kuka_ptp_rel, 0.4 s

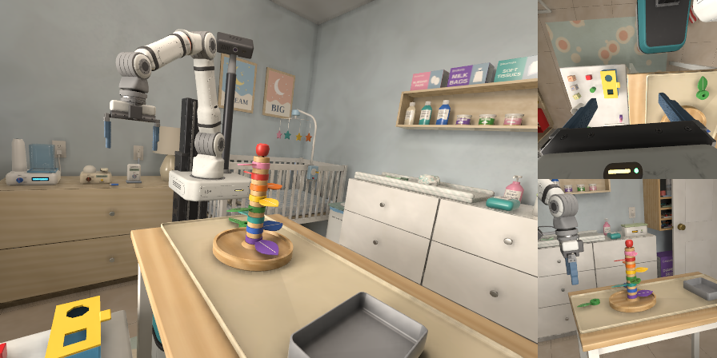R joints 53 11 113 0 56 -54, 327 -348 264, 0 0 -100, 0 100 0, 110. Torso joints 487. Base. Camera 1153 -461 320, -78 60 -16, 59 80 10

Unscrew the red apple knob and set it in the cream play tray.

SET_base({forward 56.0, left 0.0, turn_left 0.01})
